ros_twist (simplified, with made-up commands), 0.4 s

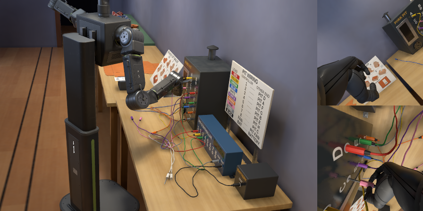R 440 -242 229, 87 48 -11, -13 1 -99, 2, tips 12 28 90, 15 47 92, 6 38 53, -8 36 47, -19 35 43. L 400 299 353, 29 -17 -94, -81 47 -34, 13, tips 14 -22 90, 14 -58 92, 5 -37 62, -8 -34 55, -18 -33 50. Base. Camera -1005 -1518 994, 64 65 -42, 73 -68 5

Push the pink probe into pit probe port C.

right_twist: {linear: {x: 0.006, y: -0.004, z: -0.002}, angular: {x: -0.29, y: 0.17, z: 0.00}}
right_gripper: {position: 0.000}
right_thumb: {thumb_x: 0.000, thumb_y: 0.000, thumb_z: 0.000}
right_index: {index_x: 0.000, index_y: 0.000, index_z: 0.000}
right_middle: {middle_x: 0.000, middle_y: 0.000, middle_z: 0.000}
right_ring: {ring_x: 0.000, ring_y: 0.000, ring_z: 0.000}
right_little: {little_x: 0.000, little_y: 0.000, little_z: 0.000}
left_twist: {linear: {x: -0.001, y: 0.000, z: 0.000}, angular: {x: 0.00, y: 0.00, z: 0.00}}
left_gripper: {position: 0.013}
left_thumb: {thumb_x: 0.000, thumb_y: 0.000, thumb_z: 0.000}
left_index: {index_x: 0.000, index_y: 0.000, index_z: 0.000}
left_middle: {middle_x: 0.000, middle_y: 0.000, middle_z: 0.000}
left_ring: {ring_x: 0.000, ring_y: 0.000, ring_z: 0.000}
left_little: {little_x: 0.000, little_y: 0.000, little_z: 0.000}
cmd_vel: {linear: {x: 0.000, y: 0.000}, angular: {z: 0.000}}
